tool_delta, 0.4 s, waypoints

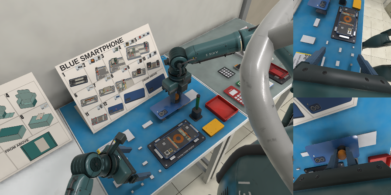R 78 665 582, 0 100 0, 81 0 59, 23. L -75 659 301, 52 76 38, 59 0 -81, 100. Base. Camera 1525, -5 75 66, 100 7 0

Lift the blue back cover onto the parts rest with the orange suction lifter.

R504589520500500500477 L500500500 B500500500
